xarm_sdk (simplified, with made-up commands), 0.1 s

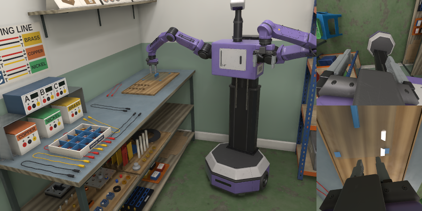R 82 -786 92, 0 1 -100, -39 92 1, 34. L 317 280 301, 0 0 -100, 0 -100 0, 94. Base. Camera 1876 793 714, -70 -61 -37, -63 77 -8
right.set_servo_cartesian([81.8, -785.8, 91.9, 179.7, 0.1, -157.1])
right.set_gripper_position(311)
left.set_servo_cartesian([316.7, 279.8, 301.3, 179.9, 0.0, 0.1])
left.set_gripper_position(850)
base.move(0.0, 0.0, 0.0)

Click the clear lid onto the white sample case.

right.set_servo_cartesian([48.9, -817.6, 86.2, 180.0, -0.4, -162.6])
left.set_servo_cartesian([316.9, 279.9, 301.2, 180.0, 0.0, 0.1])
